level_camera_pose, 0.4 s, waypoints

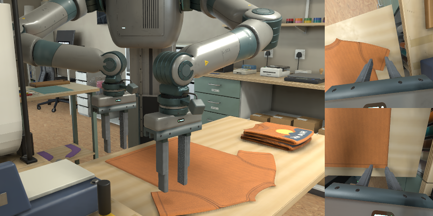R -145 343 936, 0 100 0, -78 0 -62, 46. L 25 329 664, 0 100 1, -79 1 -62, 46. Base. Camera 388, 0 23 97, 100 0 0
R464586484500600500422500438046 L506582416500600501421501438046 B500500500

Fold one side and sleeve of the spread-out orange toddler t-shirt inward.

R464593480500600500430499429046 L505594412500600500430500428046
